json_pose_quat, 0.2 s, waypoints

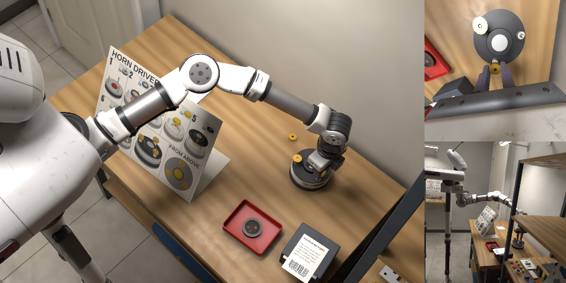R 753 -383 912, 1 1 -100, 100 -5 1, 24. Base. Camera 62 -655 2195, 36 37 -85, 70 -72 -1
{"arm": {"position": [0.753, -0.383, 0.912], "rotation": [0.001, 0.726, 0.688, 0.006], "gripper": 0.024}, "base": [0.000, 0.000, 0.000]}

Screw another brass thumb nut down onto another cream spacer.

{"arm": {"position": [0.753, -0.383, 0.910], "rotation": [-0.002, 0.692, 0.722, 0.006], "gripper": 0.021}}
